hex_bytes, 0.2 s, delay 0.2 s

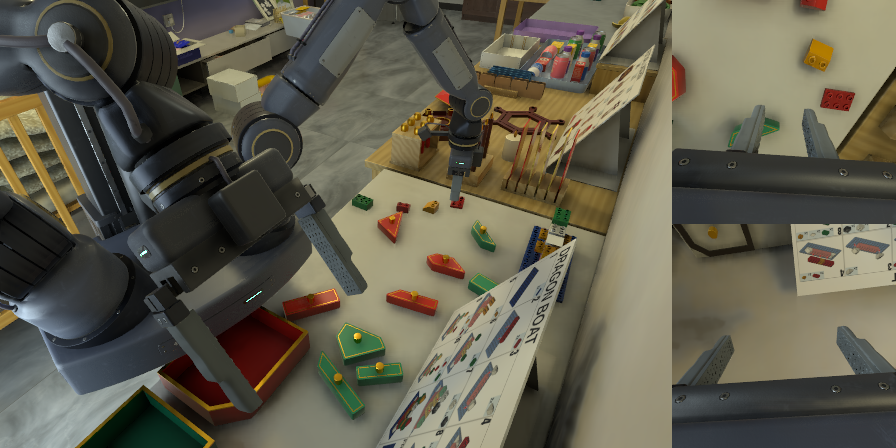R -34 255 197, 51 77 -38, 60 0 80, 110. L 264 593 853, 0 100 0, 29 0 96, 39. Base. Camera 692, -2 63 78, 100 3 0

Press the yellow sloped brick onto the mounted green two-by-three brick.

8028037FC8008008000009068668318087FC8DBA45800800800
